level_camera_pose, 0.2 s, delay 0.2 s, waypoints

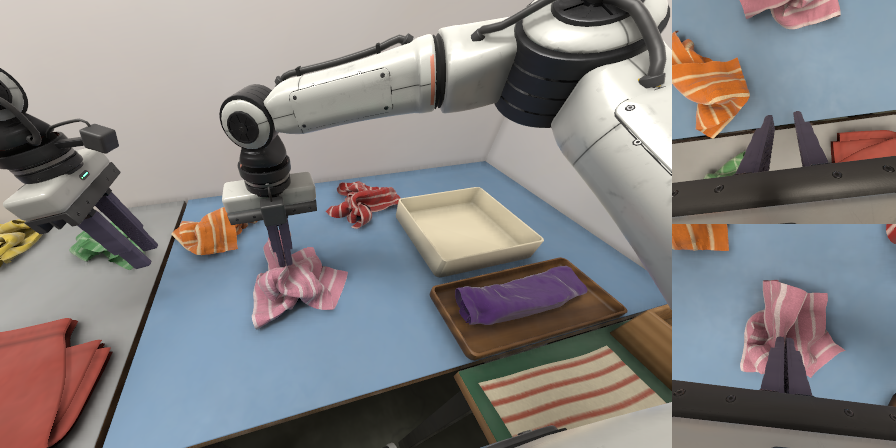R -98 358 302, 0 100 0, 96 0 26, 2. L -337 320 283, 13 99 4, 24 1 -97, 30. Base. Head -15 42. Camera 438, 0 67 74, 100 0 0
R476590326500600500596500526002 L416580321513599504524501403030 B500500500 E500500

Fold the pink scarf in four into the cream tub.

R477601319500600500597500525000 E496500
